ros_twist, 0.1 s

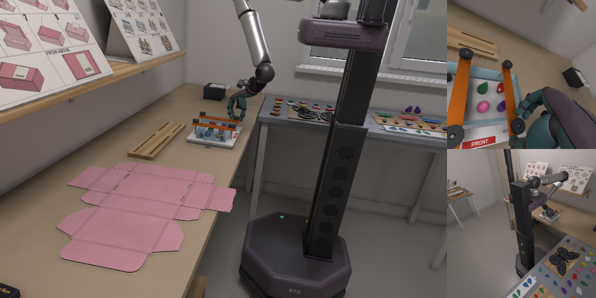R 357 8 865, 0 0 -100, 81 -59 0, 34, tips 15 22 124, 24 71 125, 6 72 126, -10 40 66, -22 40 59. Base. Camera 188 1274 1294, 15 -90 -42, -98 -20 7

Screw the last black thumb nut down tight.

twist: {linear: {x: 0.004, y: 0.003, z: 0.000}, angular: {x: -0.02, y: 0.01, z: 2.03}}
gripper: {position: 0.035}
thumb: {thumb_x: 0.000, thumb_y: 0.000, thumb_z: 0.000}
index: {index_x: 0.000, index_y: 0.000, index_z: 0.000}
middle: {middle_x: 0.000, middle_y: 0.000, middle_z: 0.000}
ring: {ring_x: 0.000, ring_y: 0.000, ring_z: 0.000}
little: {little_x: 0.000, little_y: 0.000, little_z: 0.000}
cmd_vel: {linear: {x: 0.000, y: 0.000}, angular: {z: 0.00}}
